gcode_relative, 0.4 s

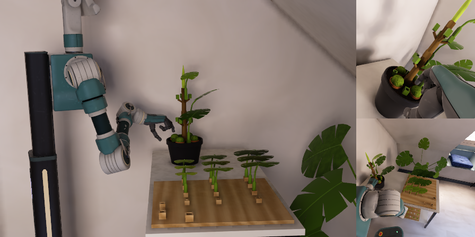R 455 82 145, 49 3 -87, 87 -7 48, 38, tips 15 10 124, 15 83 125, 6 44 74, -10 40 66, -22 39 60. Base. Camera -196 -1810 594, 35 92 -19, 93 -36 -2

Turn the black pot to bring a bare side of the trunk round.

G91 G1 X2.2 Y4.6 Z-2.3 A-2.4 B-1.0 C1.1 S37.4
